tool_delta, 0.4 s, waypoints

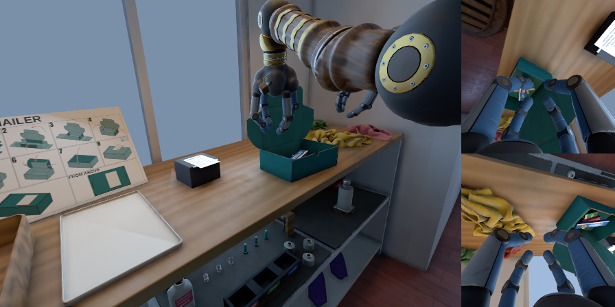R 471 121 880, -42 88 22, -90 -40 -14, 40, tips 0 -30 179, 29 0 179, 0 29 179, -29 0 178. L 129 120 650, 4 97 25, -94 12 -33, 40, tips 0 29 179, 29 0 179, 0 -30 179, -29 0 179. Base. Camera 305, -2 30 95, 100 6 0

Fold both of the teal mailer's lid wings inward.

R494515497496503466501t500500500i500500500m500500500r500500500 L465535476509492533501t500500500i500500499m500500500r500500499 B500500500
